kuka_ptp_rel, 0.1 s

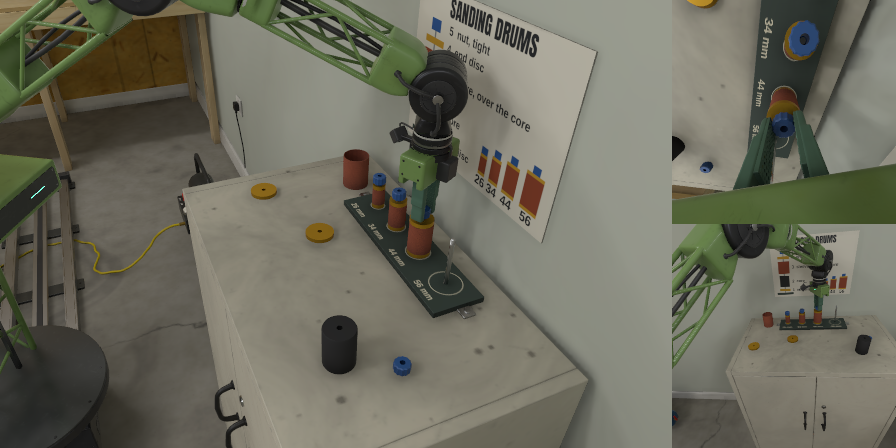R joints 0 52 63 0 65 30, 1067 5 92, 0 0 -100, 50 87 0, 25. Torso joints 618. Base. Camera 1049 -810 656, -13 80 -59, 98 17 1

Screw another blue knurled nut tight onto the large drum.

PTP_REL {A1 0.00, A2 0.00, A3 0.01, A4 0.00, A5 -0.01, A6 8.65}
GRIP(16.3)
